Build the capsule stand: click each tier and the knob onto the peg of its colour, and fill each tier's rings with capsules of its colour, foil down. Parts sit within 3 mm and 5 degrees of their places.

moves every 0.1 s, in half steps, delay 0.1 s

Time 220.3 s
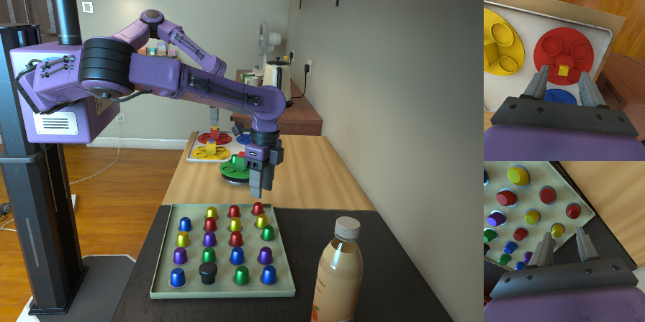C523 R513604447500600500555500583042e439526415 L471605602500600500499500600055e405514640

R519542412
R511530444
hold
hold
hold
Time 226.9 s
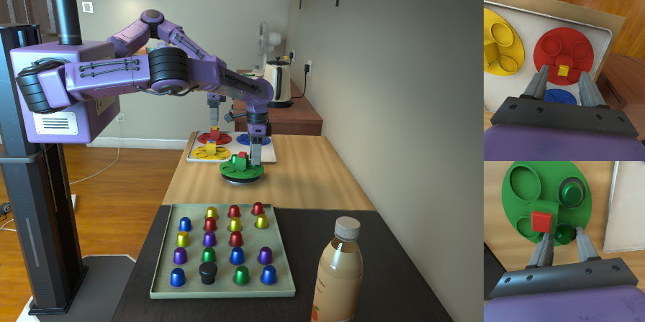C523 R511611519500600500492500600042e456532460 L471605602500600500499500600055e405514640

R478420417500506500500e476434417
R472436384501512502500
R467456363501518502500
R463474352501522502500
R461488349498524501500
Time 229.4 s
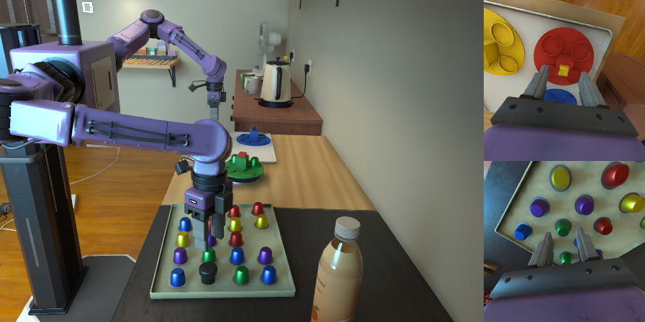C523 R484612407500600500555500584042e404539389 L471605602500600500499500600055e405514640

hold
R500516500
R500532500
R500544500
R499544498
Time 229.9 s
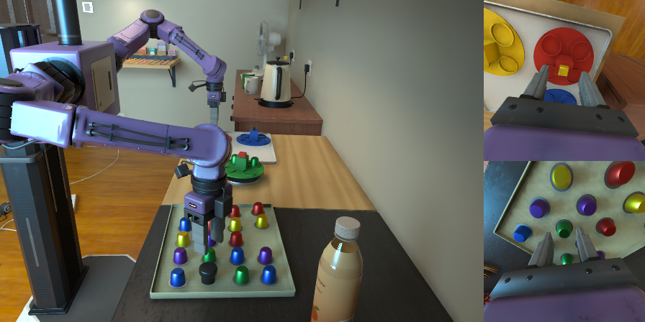C523 R484614407500600500555500584042e404539389 L471605602500600500499500600055e405514640

R499532498
hold
hold
hold
hold
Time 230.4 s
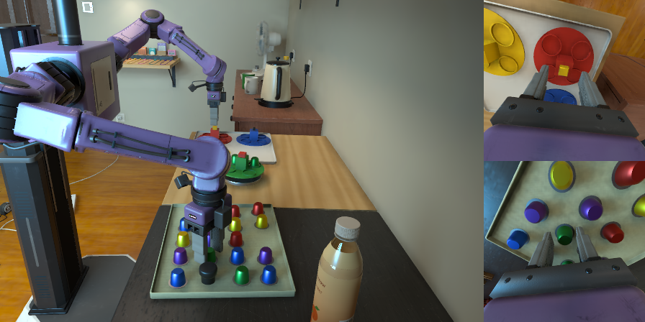C523 R484619407500600500555500583042e406539390 L471605602500600500499500600055e405514640

R500500500500500500482
hold
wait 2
R499494503
R500472507
R501446518
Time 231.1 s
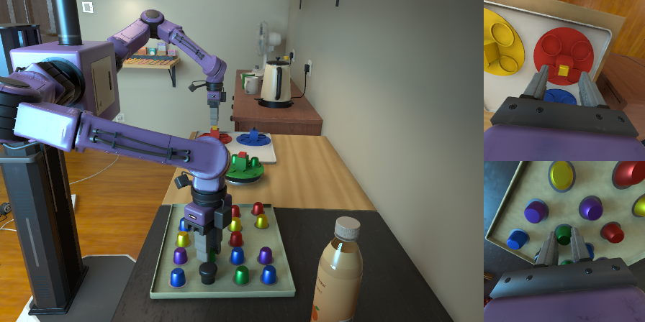C523 R484619407500600500555500583026e406539390 L471605602500600500499500600055e405514640

R504424549500496500500
R507416585500492500500
R508424619500484500500
R507436640500478500500
R508452654500472500500
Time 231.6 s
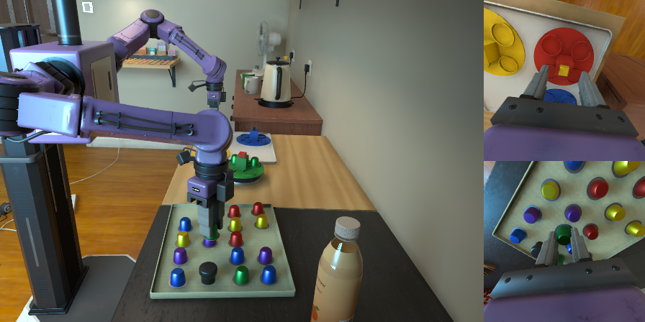C523 R485607417500600500552500585026e407536390 L471605602500600500499500600055e405514640

R509462658501468502500
R509472663501466502500
R509478663501466502500
R508484665503466501500
R508488665502466499500
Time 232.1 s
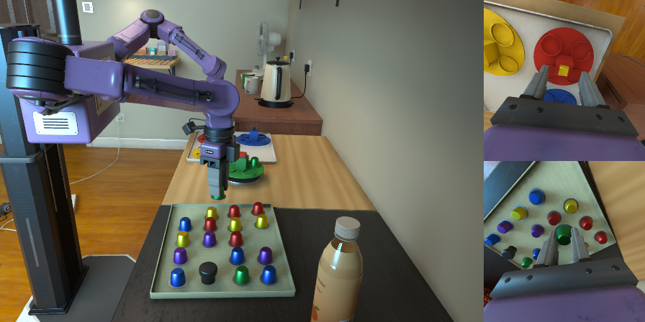C523 R486600445500600499535501594026e420524399 L471605602500600500499500600055e405514640

R509492667502466499500
R509494667502464499500
R509498667503466501500
R511502666503466501500
R510506664503468501500
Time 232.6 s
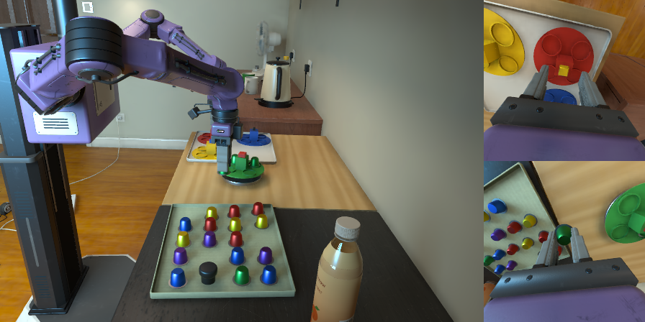C523 R488598476500600499514501599026e436517416 L471605602500600500499500600055e405514640

R510510657503468501500
R508516638502474499500
R507518608502480499500
R504516570502486499500
R502510538
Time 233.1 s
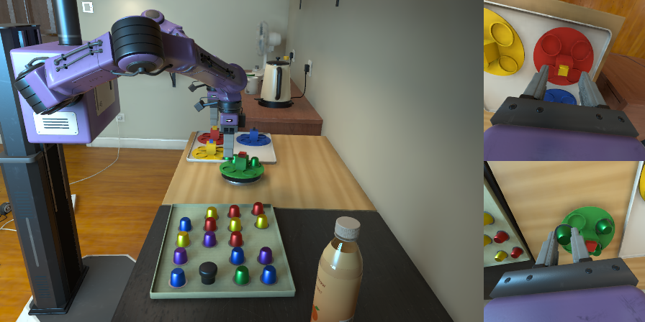C523 R490600503500600499495501600026e448517436 L471605602500600500499500600055e405514640

hold
hold
R501500502502500499500
hold
hold
R502522499
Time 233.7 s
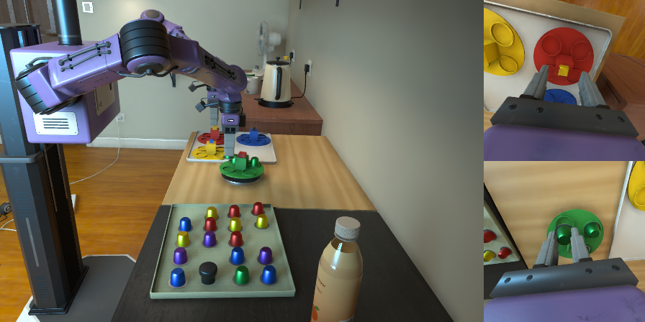C523 R490601508500600500492500600026e449519440 L471605602500600500499500600055e405514640

R502542499
R502556499
R500556500
R500546500
R499536498
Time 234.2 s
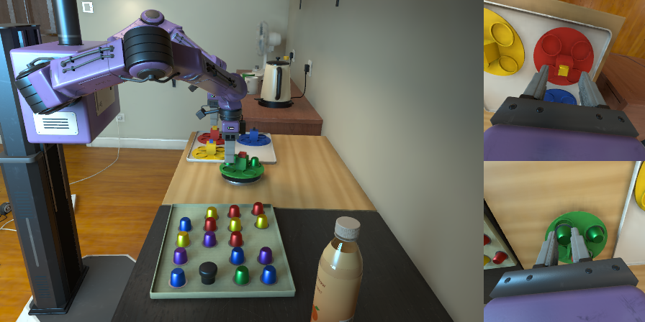C523 R490607508500600500492500600026e451522440 L471605602500600500499500600055e405514640

hold
R500512500
hold
hold
hold
R500502500500500500516
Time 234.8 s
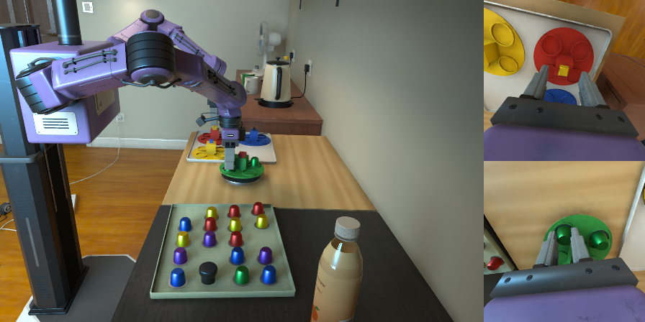C523 R490612508500600500492500600026e452524441 L471605602500600500499500600055e405514640

hold
hold
hold
R499482498
R498456497
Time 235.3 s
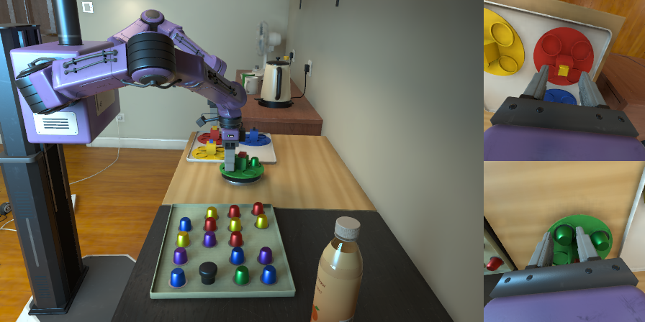C523 R490612508500600500492500600042e452524441 L471605602500600500499500600055e405514640

R502438473500502500500
R506440429500504500500
R511454386500510500500
R513472355500516500500
R514486340500522500500
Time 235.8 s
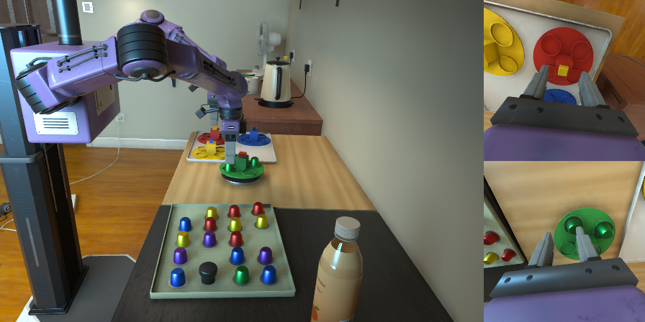C523 R491604500500600500493500600042e448520434 L471605602500600500499500600055e405514640

R513496336498524501500
R513502336498528501500
R513506336498528501500
R513508336498530501500
R515510335500532500500
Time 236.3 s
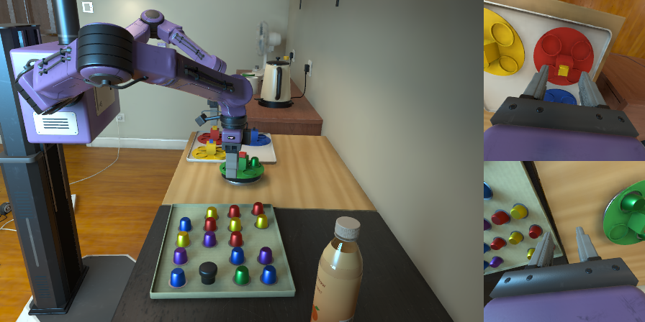C523 R494602471500600500509500600042e437520415 L471605602500600500499500600055e405514640

R515512335500532500500
R515514335500532500500
R515516335498532501500
R514516333498532501500
R514518333498532501500
